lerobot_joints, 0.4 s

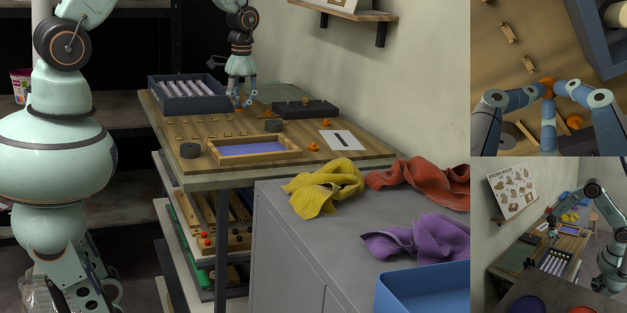R joints -11 31 104 -2 41 -19, 484 97 58, 0 0 -100, 85 53 0, 12, tips 0 -13 146, 13 7 147, -12 7 147. Torso joints 315. Base. Camera -3 -1356 495, 29 88 -37, 95 -30 3
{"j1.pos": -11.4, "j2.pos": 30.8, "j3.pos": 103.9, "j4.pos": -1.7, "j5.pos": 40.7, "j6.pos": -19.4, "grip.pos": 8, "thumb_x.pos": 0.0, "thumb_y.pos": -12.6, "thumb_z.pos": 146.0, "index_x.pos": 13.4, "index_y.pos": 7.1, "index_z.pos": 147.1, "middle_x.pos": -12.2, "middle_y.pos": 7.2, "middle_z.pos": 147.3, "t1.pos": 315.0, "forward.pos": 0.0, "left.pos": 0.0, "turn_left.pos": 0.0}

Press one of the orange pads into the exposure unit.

{"j1.pos": -18.7, "j2.pos": 19.9, "j3.pos": 114.5, "j4.pos": -2.5, "j5.pos": 41.2, "j6.pos": -10.5, "grip.pos": 0, "thumb_x.pos": 0.0, "thumb_y.pos": -0.5, "thumb_z.pos": 140.4, "index_x.pos": -4.7, "index_y.pos": -2.6, "index_z.pos": 136.1, "middle_x.pos": 5.5, "middle_y.pos": -2.9, "middle_z.pos": 136.4, "t1.pos": 315.0, "forward.pos": 0.0, "left.pos": 0.0, "turn_left.pos": 0.0}
